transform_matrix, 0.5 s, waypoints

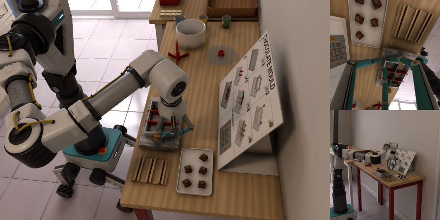R 573 -228 80, -7 21 -98, -98 19 11, 29, tips 0 -21 199, 19 10 200, -18 11 199. Base. Camera 764 -806 847, -24 64 -74, 96 26 -8
matrix: -0.205 -0.976 -0.073 0.573 -0.960 0.186 0.209 -0.228 -0.190 0.113 -0.975 0.080; gripper: 0.029; thumb: 0.000 -0.021 0.199; index: 0.019 0.010 0.200; middle: -0.018 0.011 0.199
base: 0.000 0.000 0.000

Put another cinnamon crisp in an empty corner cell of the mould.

matrix: -0.122 -0.989 -0.088 0.636 -0.975 0.103 0.197 -0.316 -0.185 0.110 -0.977 0.058; thumb: 0.000 -0.020 0.199; index: 0.018 0.010 0.200; middle: -0.018 0.011 0.200
